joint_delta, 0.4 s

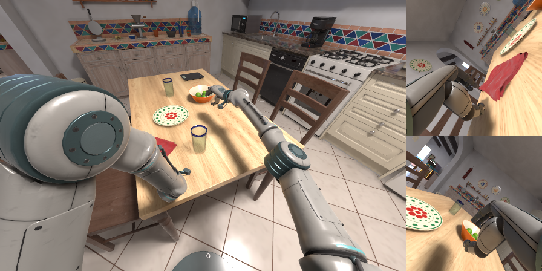R joints 85 13 109 29 -55 -31 -38, 851 -68 157, 52 35 -78, 65 42 63, 45, tips 15 18 122, 21 77 123, 4 77 123, -13 78 119, -28 80 107. L joints 147 -13 20 132 46 84 -48, 493 216 46, 39 50 -77, -68 -42 -61, 40, tips 15 -20 122, 21 -75 123, 4 -75 123, -12 -76 120, -27 -77 107. Torso joints 653. Camera 132 -3 544, 73 -3 -69, -4 -100 0

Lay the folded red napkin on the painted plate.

R500499501498501499499499t500500500m500499500l500500500 L450482507477499576498501t500500500i500500500m500499500r500500500
